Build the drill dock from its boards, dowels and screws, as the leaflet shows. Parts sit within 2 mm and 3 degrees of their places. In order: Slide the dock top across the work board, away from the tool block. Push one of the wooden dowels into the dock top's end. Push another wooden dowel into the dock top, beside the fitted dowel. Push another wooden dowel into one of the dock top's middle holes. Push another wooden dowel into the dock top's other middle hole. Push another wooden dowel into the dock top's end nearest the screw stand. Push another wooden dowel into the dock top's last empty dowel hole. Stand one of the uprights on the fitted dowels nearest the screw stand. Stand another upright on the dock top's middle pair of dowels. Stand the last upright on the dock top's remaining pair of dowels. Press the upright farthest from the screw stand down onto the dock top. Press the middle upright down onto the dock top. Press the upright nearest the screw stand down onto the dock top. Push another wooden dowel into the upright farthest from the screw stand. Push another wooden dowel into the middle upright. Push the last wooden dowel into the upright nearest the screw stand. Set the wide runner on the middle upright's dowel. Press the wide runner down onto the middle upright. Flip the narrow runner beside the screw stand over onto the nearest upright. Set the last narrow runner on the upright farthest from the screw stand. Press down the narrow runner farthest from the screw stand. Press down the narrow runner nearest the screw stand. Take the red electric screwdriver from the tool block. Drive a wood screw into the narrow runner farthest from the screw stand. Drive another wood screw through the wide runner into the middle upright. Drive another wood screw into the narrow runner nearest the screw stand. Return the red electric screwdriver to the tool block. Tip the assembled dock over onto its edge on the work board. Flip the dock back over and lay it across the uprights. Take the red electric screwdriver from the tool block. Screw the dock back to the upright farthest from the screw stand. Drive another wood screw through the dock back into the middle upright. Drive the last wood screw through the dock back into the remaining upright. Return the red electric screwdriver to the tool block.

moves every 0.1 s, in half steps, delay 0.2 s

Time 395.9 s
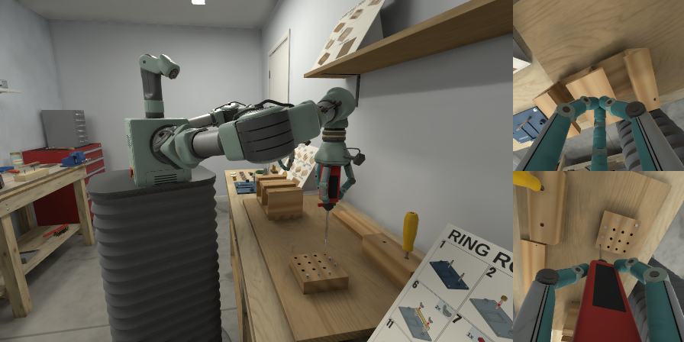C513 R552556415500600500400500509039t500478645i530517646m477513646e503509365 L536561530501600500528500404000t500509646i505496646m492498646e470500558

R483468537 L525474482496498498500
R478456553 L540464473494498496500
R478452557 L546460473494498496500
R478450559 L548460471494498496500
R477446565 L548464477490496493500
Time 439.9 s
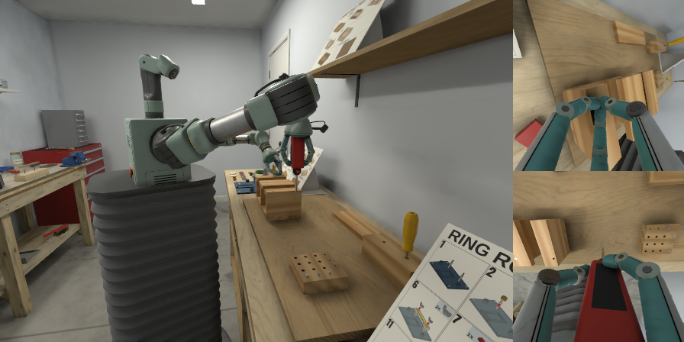C513 R536541458496600503462501408033t500481644i529499643m482519646e519493392 L531576567539570440538428441000t500510647i505498644m492499646e437536601

R539514373
R539526375
R539534377
R537544380
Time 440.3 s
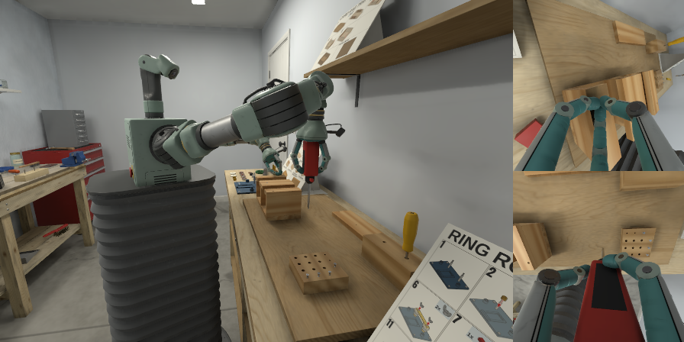C513 R542543437496600503462501408033t500481644i529499643m482519646e511498377 L531576567539570440538428441000t500510646i505498644m492499646e437536601

R537552382
R537556384
R536560388498500500500
R529564410
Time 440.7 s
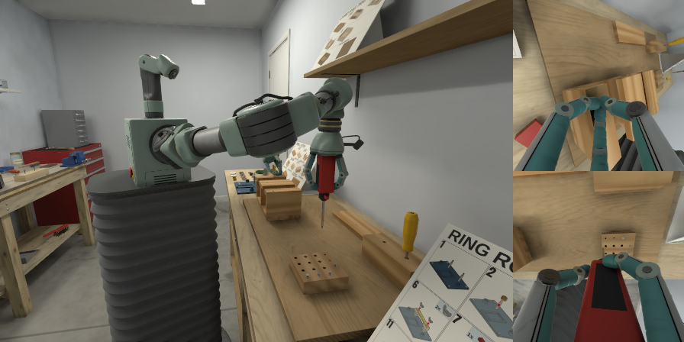C513 R548550417496600503462501408033t500481644i529499643m482519646e504507366 L531576567539570440538428441000t500510646i505498644m492499646e437536601

R519566435
R509550465 Li499498500
hold
R498506496498500500500
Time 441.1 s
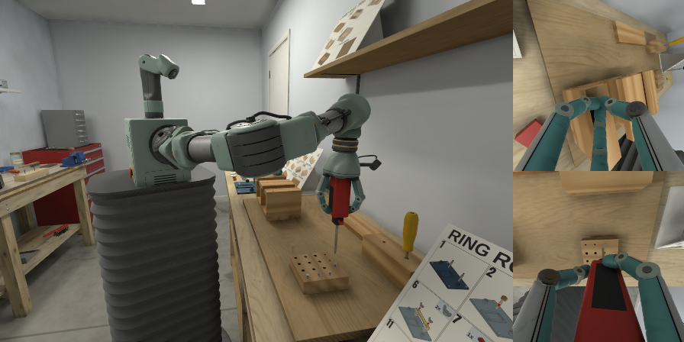C513 R553562403495600503462501408033t500481644i529499643m482519646e500515361 L531576567539570440538428441000t500510646i505498644m492499646e437536601

hold
Lm503500498
hold
Lm503500499
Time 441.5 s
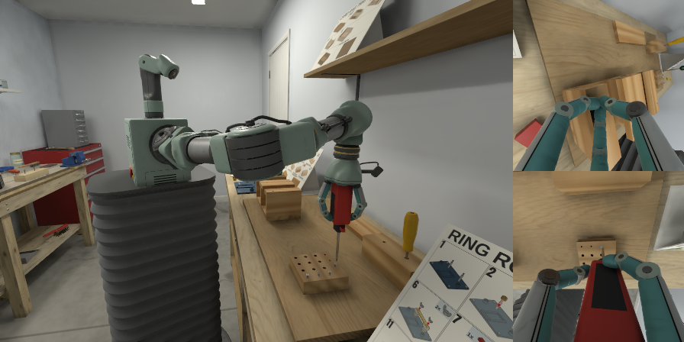C513 R553564401495600502462500408033t500481644i529499643m482519646e499516360 L531576567539570440538428441000t500510646i505498644m492499646e437536601

R496494502
R496492506
hold
hold
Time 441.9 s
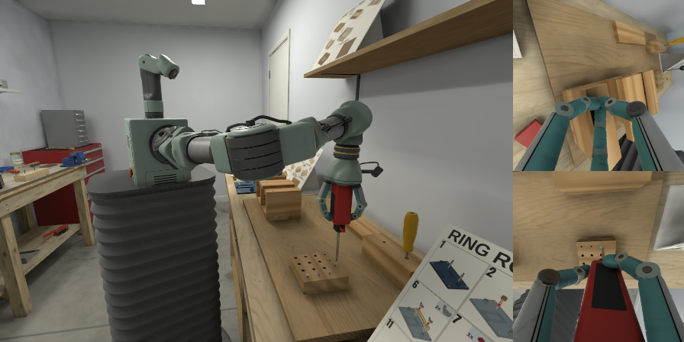C513 R553564402495600502462500408033t500481644i529499643m482519646e499516360 L531576567539570440538428441000t500510646i505498644m492499645e437536601

hold
hold
R496502504500500498500
R494506506
R494506506
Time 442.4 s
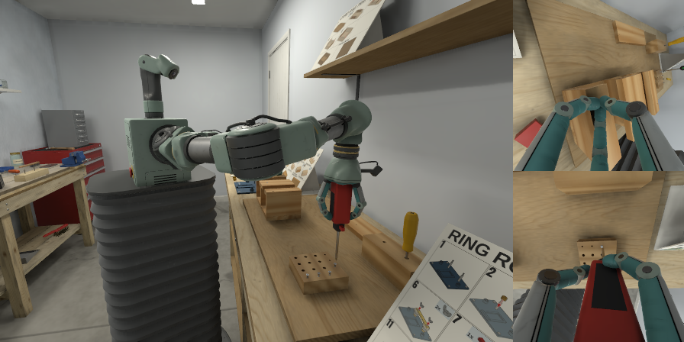C513 R553564402495600502462500408033t500481644i529499643m482519646e499516360 L531576567539570440538428441000t500510646i505498644m492499645e437536601

R494502504
R496504502
R498508500
R498512500
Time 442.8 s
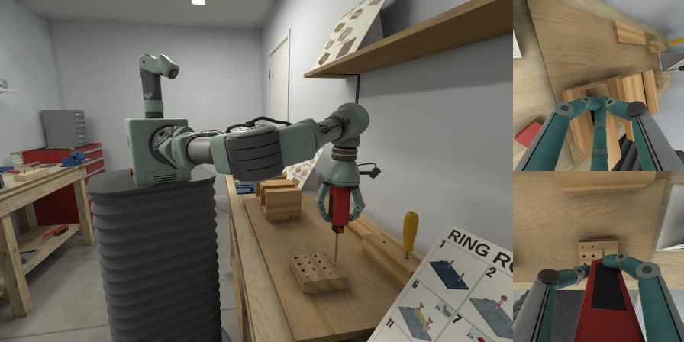C513 R553565403496600502462500408033t500481644i529499643m482519646e499517360 L531576567539570440538428441000t500510646i505498644m492499645e437536601

R498512500
R496508502
R496508500
hold
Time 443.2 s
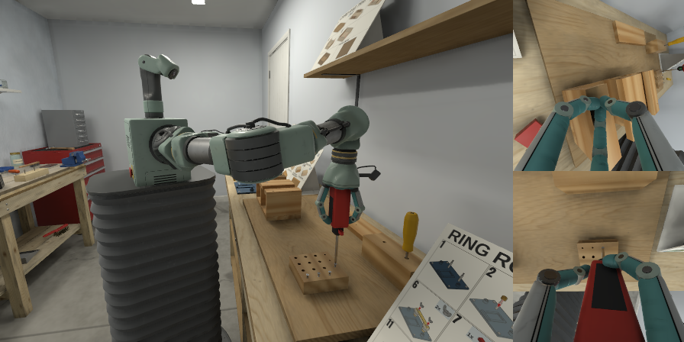C513 R553567403496600502462500408033t500481644i529499643m482519646e499517360 L531576567539570440538428441000t500510646i505498644m492499645e437536601

hold
hold
R498502500
R498488500
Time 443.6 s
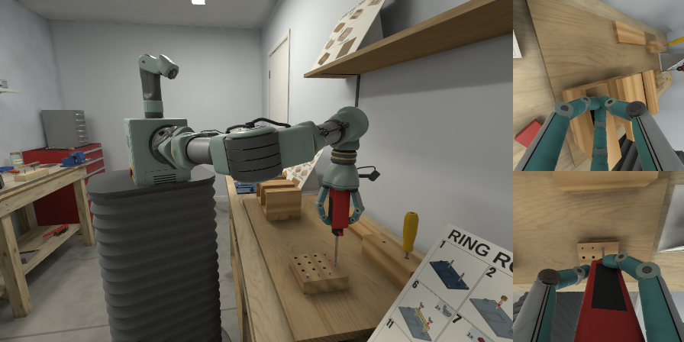C513 R553567403497600502462500408033t500481644i529499643m482519646e499517360 L531576567539570440538428441000t500510646i505498644m492499645e437536601

R496470500
R496448500
R496430502i452489464 Li500498501
R496432502
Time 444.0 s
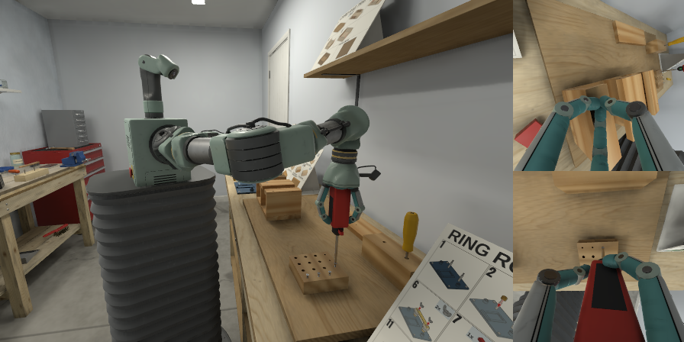C513 R553566403496600502462500408033t500481644i529499643m482519646e499517360 L531576567539570440538428441000t500510646i505498644m492499646e437536601

R496442502
R498462502
hold
hold
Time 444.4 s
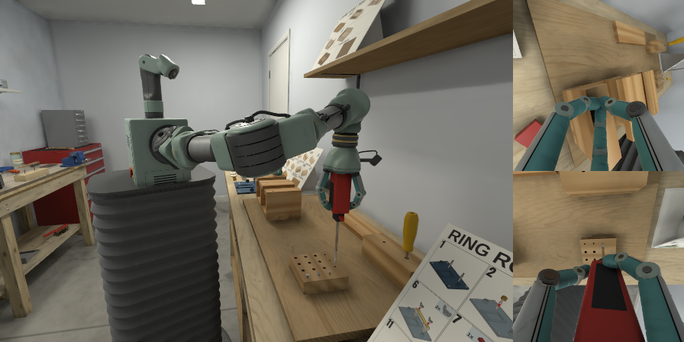C513 R552556403496600502462500408033t500481644i529499643m482519646e499514360 L531576567539570440538428441000t500510646i505498644m492499646e437536601

hold
hold
R488490521500492500500
R479482547500482500500
R462470585500468500500
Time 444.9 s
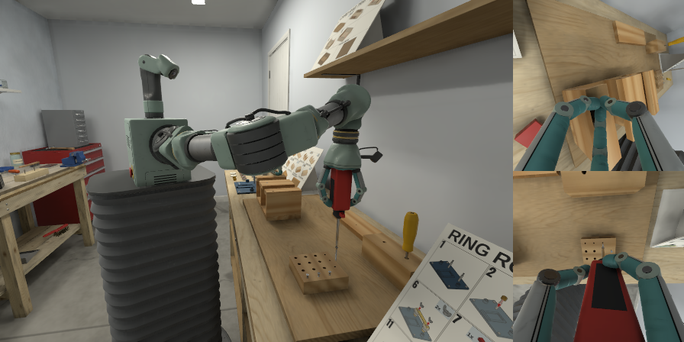C513 R553555403496600502462500408033t500481644i529499643m482519646e500514361 L531576567539570440538428441000t500510646i505498644m492499646e437536601

R449462617500456500500
R440456640500448500500
R437454650500446500500e551436572
R437454650500446500500e552434582
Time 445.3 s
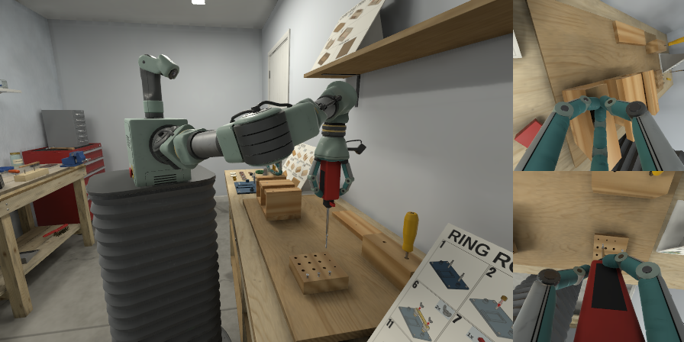C513 R548551416496600501479500402033t500481644i529499643m482519646e503510364 L531576567539570440538428441000t500510646i505498644m492499646e437536601

R437454646500446500500e551434592
R438456640500448500500e549438598
R440458636500450500500e546442606 Lm503499499
R444460632500452500500e542446607
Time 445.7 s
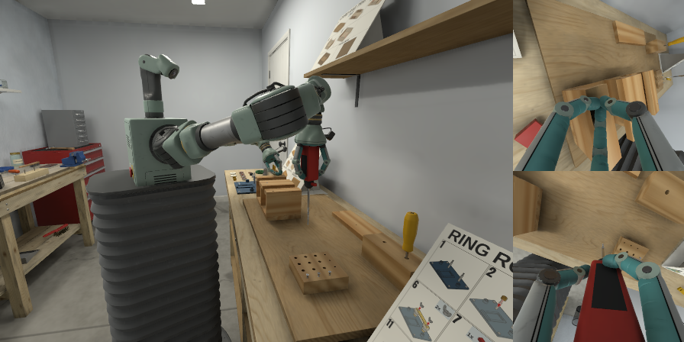C513 R539545440496600499508499400033t500481644i529499643m482519646e511500376 L531576567539570440538428441000t500510646i505498644m492499646e437536601

R447460626500454502500e536450611
R449462621502456502500e530456610
R449462617502456502500e524458610
R449462619502456502500
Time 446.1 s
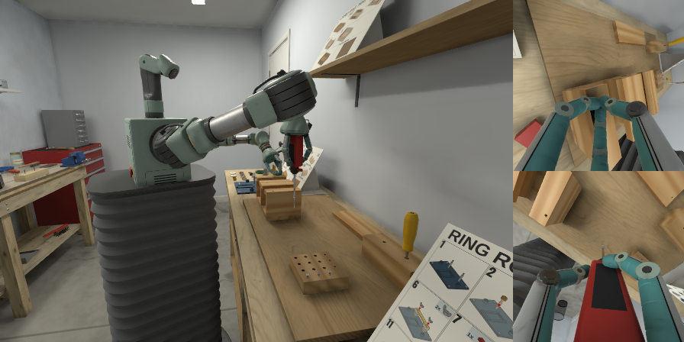C513 R530539461496600497535499406033t500481644i529499643m482519646e518491392 L531576567539570440538428441000t500510646i505498644m492499645e437536601

R447462622500454502500
R446462628500454500500
R447464626500454500500
R454486605500462500500
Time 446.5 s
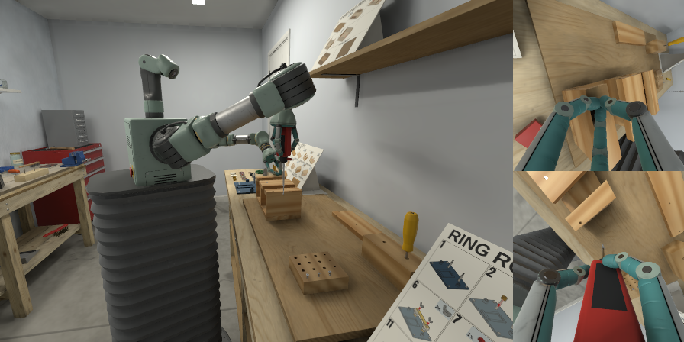C513 R523533480496600496557499418033t500481644i529499643m482519646e522484410 L531576567539570440538428441000t500510646i505498644m492499645e437536601

R464510576500472502500
R479520541502484502500
R491512517502492500500
hold
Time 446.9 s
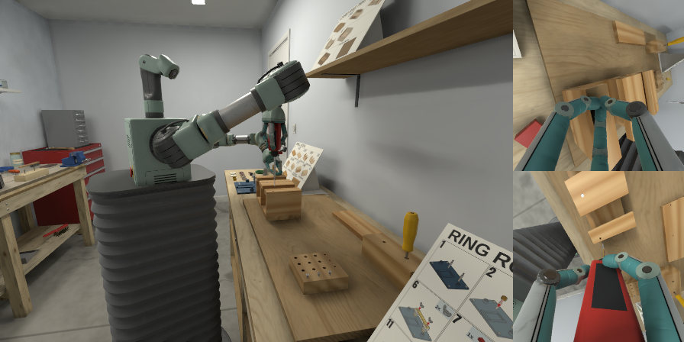C513 R516532497496600495572499431033t500481644i529499643m482519646e522479428 L531576567539569440538428442000t500510646i505498644m492499645e437536601

Li500497500
hold
hold
hold
hold
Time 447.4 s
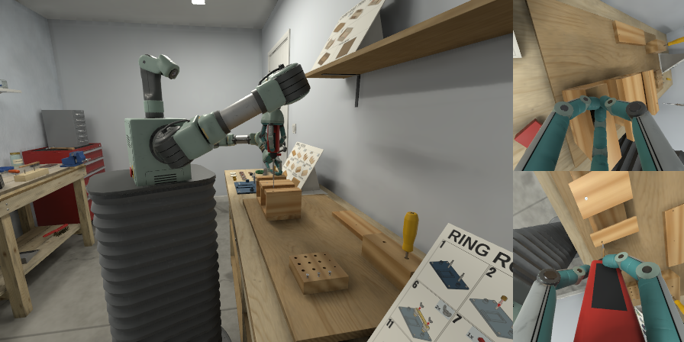C513 R516533498496600496574500433033t500481644i529499643m482519646e523480431 L531576567539570440538428441000t500510646i506498644m492499645e437536601

R500498498
Lt500497498
hold
R498498498
hold
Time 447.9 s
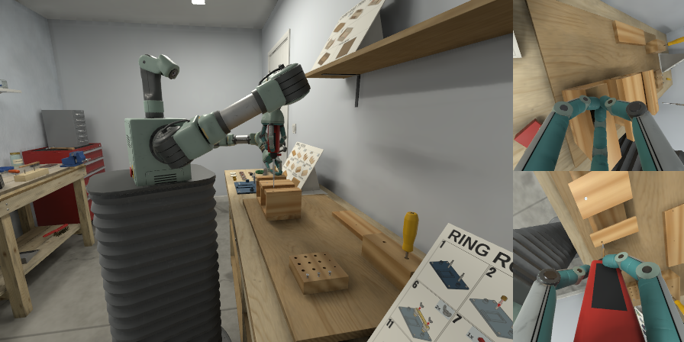C513 R516534498496600496574500433033t500481644i529499643m482519646e523481431 L531576567539570440538428442000t500510646i506498644m492499645e437536601

Li499498501
hold
R496500500
R494508500
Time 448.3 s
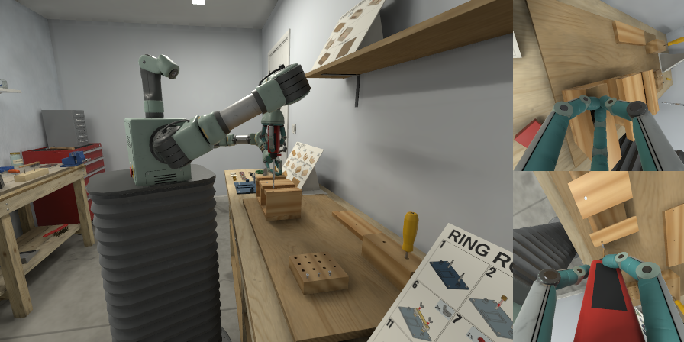C513 R516534498496600496574500433033t500481644i529499643m482519646e523481430 L531576567539570440538428441000t500510646i505498644m492499645e437536601

R494516500502500500500
R496518500
R498516500 Lt500496499
R498516500
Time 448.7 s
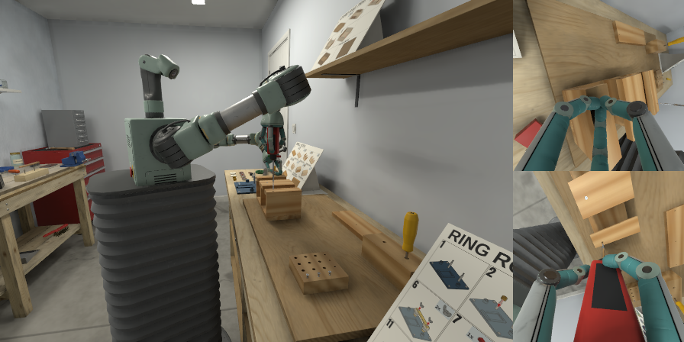C513 R516536498496600496574500433033t500481644i529499643m482519646e523482430 L531576567539570440538428442000t500510646i505498644m492499645e437536601

R498512500
hold
hold
hold
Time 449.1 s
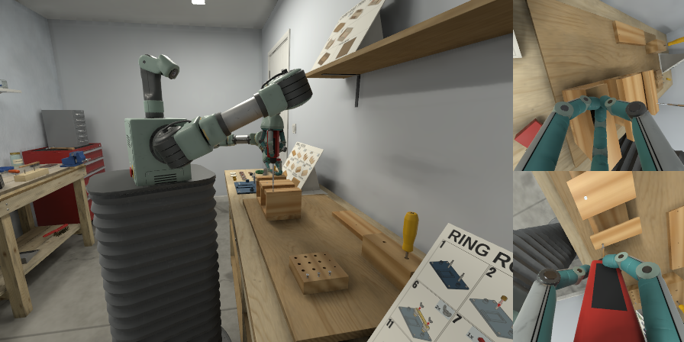C513 R516539498496600496574500433033t500481644i529499643m482519646e524484430 L531576567539570440538428442000t500510647i505498644m492499645e437536601

hold
R496506498
R496516498
R498524498
R498526500
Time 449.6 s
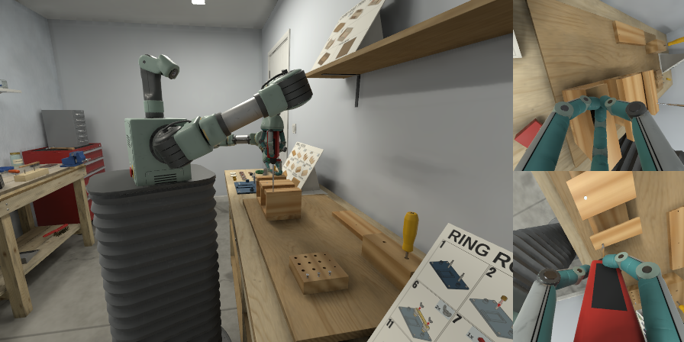C513 R516539498496600496574500433033t500481644i529499643m482519646e524484430 L531576567539570440538428441000t500510647i505498644m492499645e437536601

R498526500
R498530500
R500532498
R502532496 Li498498500m503500499
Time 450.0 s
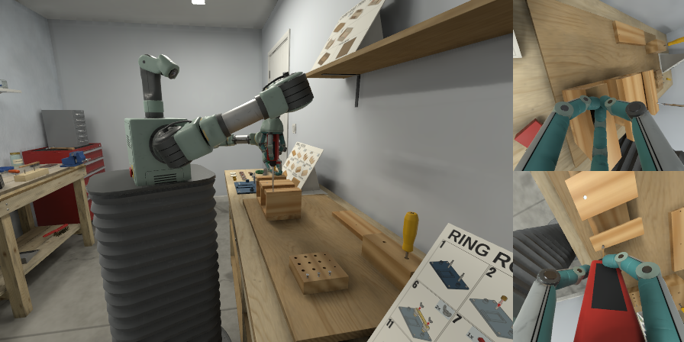C513 R515542498497600497574501433033t500481644i529499642m482519645e525486430 L531576567539570440538428441000t500510647i506498644m492499645e437536601

hold
R502528496
hold
hold
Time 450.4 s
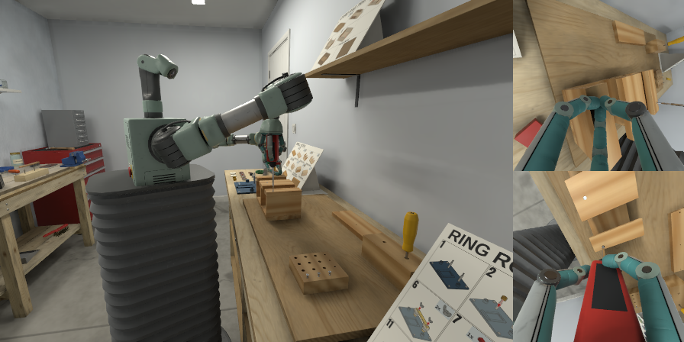C513 R515543498498600497574500433033t500481644i529498642m482519645e525487430 L530576567539570440537428441000t500510647i506498644m492499645e437536601

hold
hold
R500528496
hold
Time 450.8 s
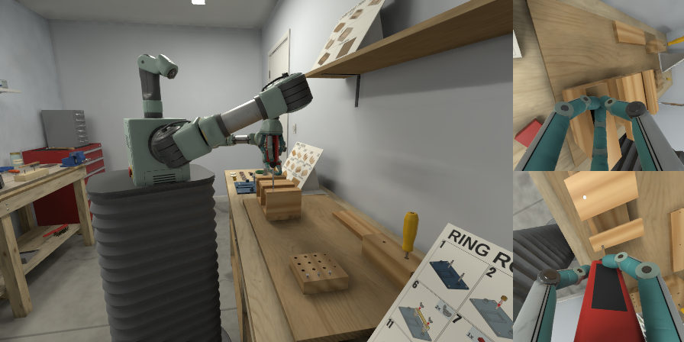C513 R515543498498600497574500433033t500481644i528498642m482519645e526487431 L530576567539570440537428441000t500510647i506498644m492499645e437536601

hold
hold
R502526496
Li498498500
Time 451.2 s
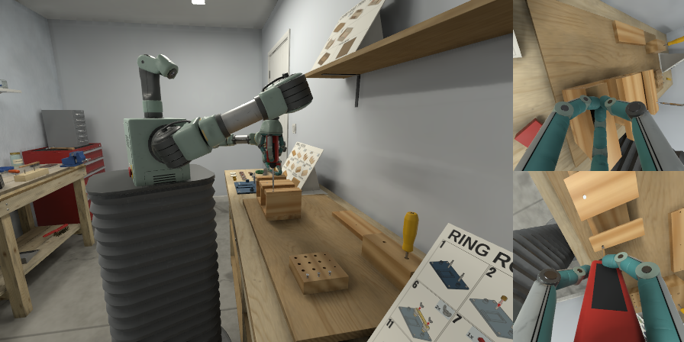C513 R515543498498600497574499433033t500481644i528498642m482519645e526487431 L530576567539570440537428441000t500510647i506498644m492499645e437536601

R502526496
hold
R500526498
hold
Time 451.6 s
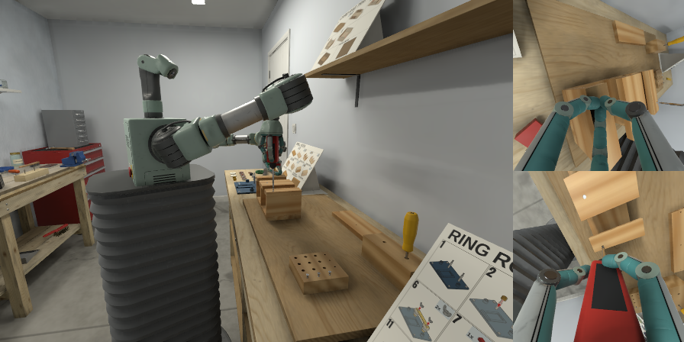C513 R515544498498600497574500433033t500481644i528498642m482519645e526487431 L530576567539570440537428441000t500510647i506498644m492499645e437536601

hold
R500526496
hold
hold
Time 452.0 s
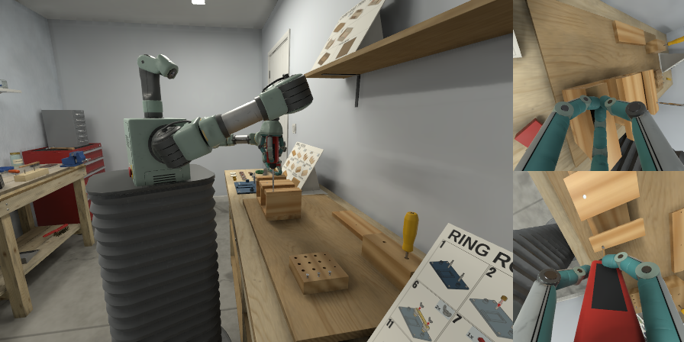C513 R515544498498600497574500433033t500481644i528498642m483519645e526487431 L530576567539570440538428441000t500510647i506498644m492499645e437536601

hold
hold
Lm504500499
hold
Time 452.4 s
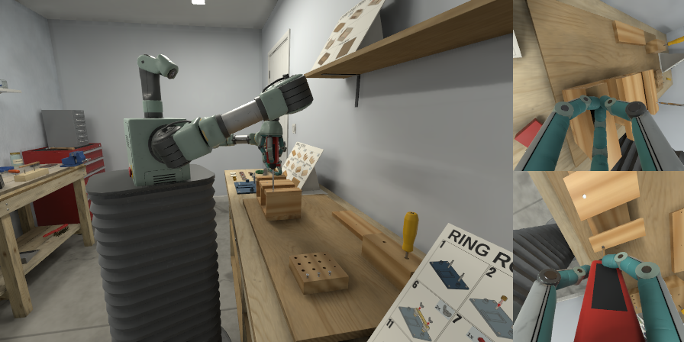C513 R515545498498600497574500433033t500481644i528498642m483519645e526487431 L530576567539570440538428441000t500510647i506498644m492499645e437536601

R500522498
hold
hold
hold
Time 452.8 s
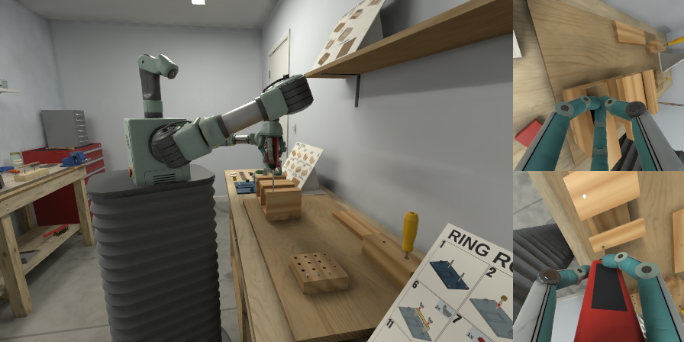C513 R515545498498600497574500433033t500481644i528498642m483520645e526488431 L530576567539570440538428441000t500510647i506498644m492499646e437536601

R500520496
Li498499500
R500520496
hold
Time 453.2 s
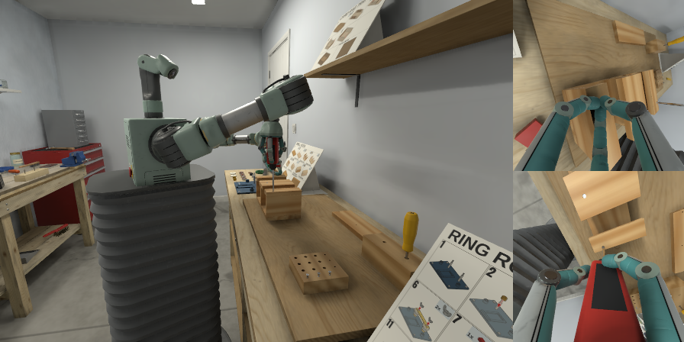C513 R515545498497600497574500433033t500482644i528498642m483520645e526488431 L530576567539570440538428441000t500510647i506498644m492499646e437536601

R500520498
hold
R500520498
Lt500496498
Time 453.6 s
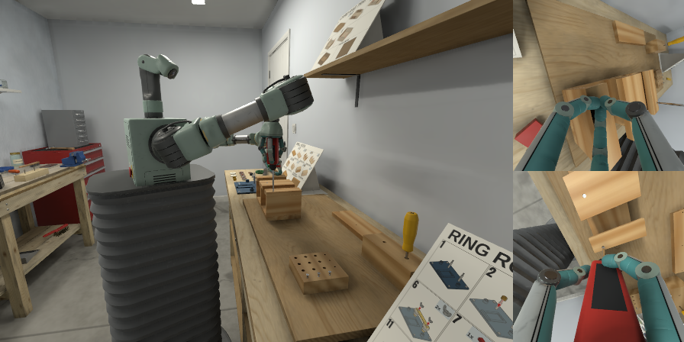C513 R515545498497600497574500433033t500482644i528498642m483520645e526488431 L530576567539570440538428441000t500510647i505498644m492499646e437536601

R500522496
hold
hold
hold
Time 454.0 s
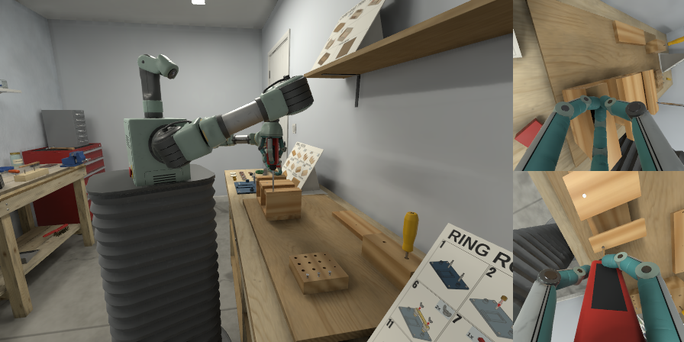C513 R515546498497600497575500433033t500482644i528498642m483520645e526488431 L530576567539570440538428441000t500510647i505498644m492499646e437536601

hold
R500522498
hold
hold
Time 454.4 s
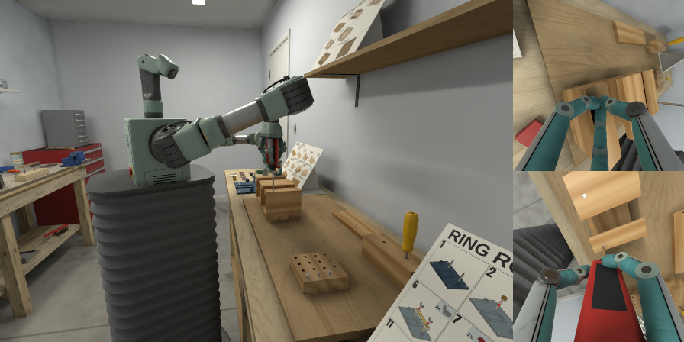C513 R515546498498600497575500433033t500482644i528498642m483520645e526488431 L530576567539570440538428441000t500510647i505498644m492499646e437536601

R500522496
hold
R500522496
hold
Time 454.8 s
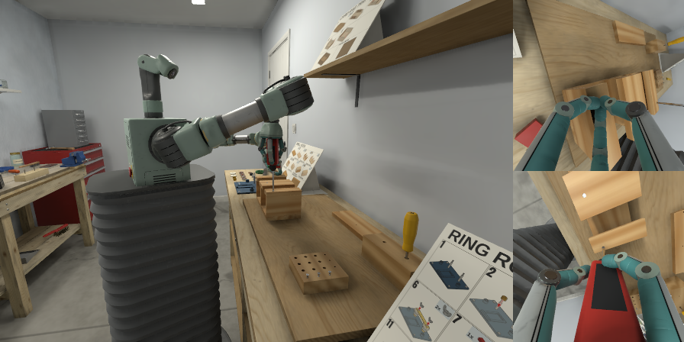C513 R515546498498600497575500433033t500482644i528498642m483520645e526488431 L530576567539570440538428441000t500510647i505498644m492499646e437536601

hold
R500522498
hold
R500522498
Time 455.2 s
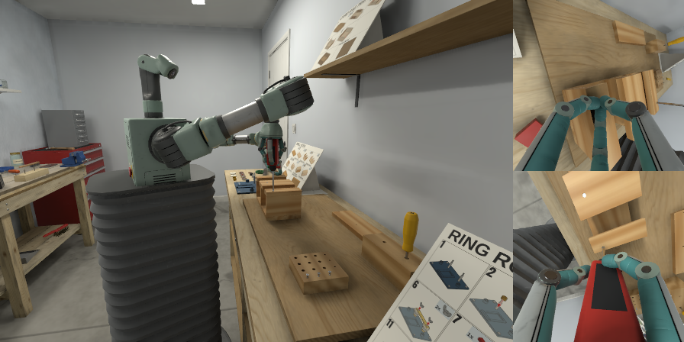C513 R515546498498600497575500434033t500482644i528498642m483520645e526489431 L530576567539570440538428441000t500510647i505498644m492499646e437536601

hold
R500524496
hold
hold
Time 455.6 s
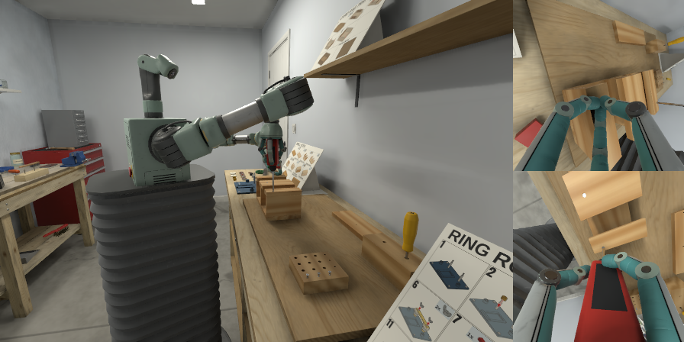C513 R515547498498600497575500434033t500482644i528498642m483520645e526489431 L530576567539570440538428441000t500510647i505498644m492499646e437536601

hold
R502524496
hold
hold
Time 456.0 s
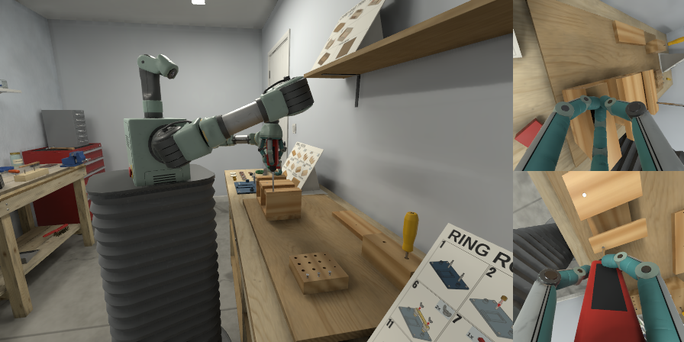C513 R515547498498600497575499434033t500482644i528497642m483520645e526489431 L530576567539570440538428441000t500510647i505498644m492499646e437536601

R500524498
hold
R500524498
hold
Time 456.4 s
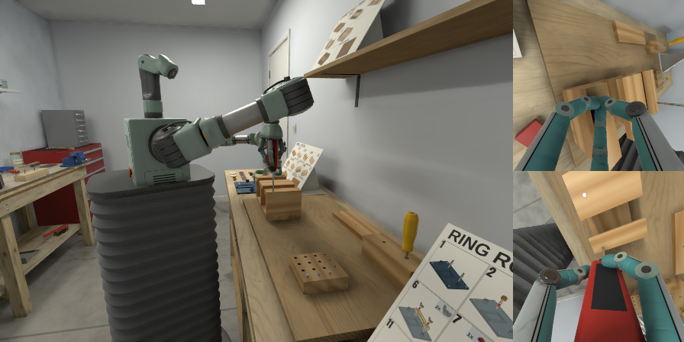C513 R515547498497600497575500434033t500482644i528497642m483520645e527489431 L530576567539570440538428441000t500510647i506498644m492499646e437536601

R502524496
R502526496
hold
hold
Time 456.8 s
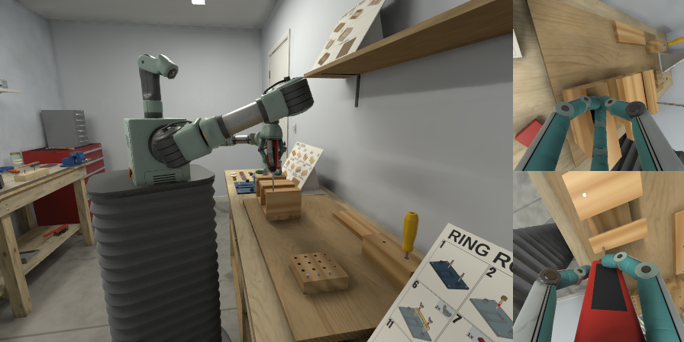C513 R515547498498600496575500434033t500482644i528497642m483521645e527489431 L530576567539570440538428441000t500510647i506498644m492499646e437536601

hold
R502528498
hold
hold
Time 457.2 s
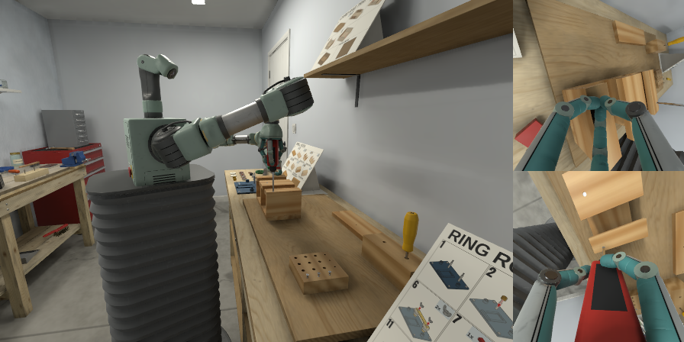C513 R515547498497600496575500434033t500482644i528496642m484521645e527489431 L530576567540570440537428441000t500510647i506498645m492499646e437536601

hold
R502530496
hold
hold
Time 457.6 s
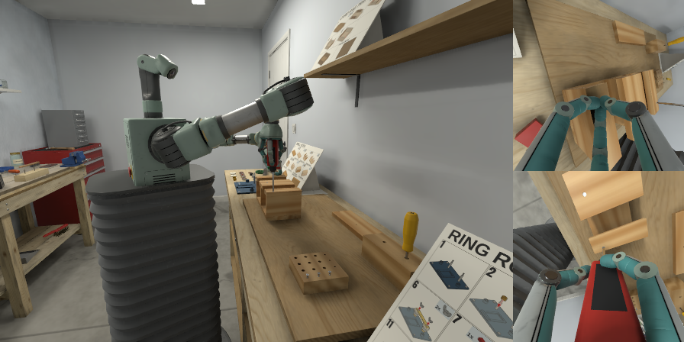C513 R515547498497600496575499434032t500482644i527496642m484521645e527489431 L530576567540570440537428441000t500510647i506498645m492499646e437536601

hold
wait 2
Ri453494466m541465454
hold
hold
